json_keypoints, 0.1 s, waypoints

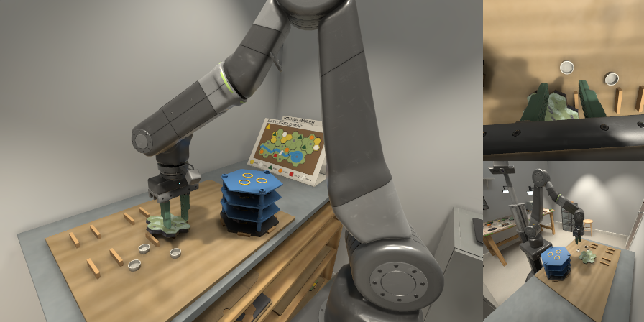R 473 178 124, 0 0 -100, -12 99 0, 40. Base. Camera -3 402 458, 70 -64 -32, -66 -75 5
{"arm": {"points": [473.4, 177.9, 244.2, 476.9, 147.8, 124.2, 469.7, 207.7, 124.1]}, "base": [0.0, 0.0, 0.000]}

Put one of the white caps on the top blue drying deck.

{"arm": {"points": [480.4, 184.1, 194.2, 483.5, 155.2, 73.9, 476.4, 215.2, 74.5]}, "base": [0.2, -0.1, 0.000]}
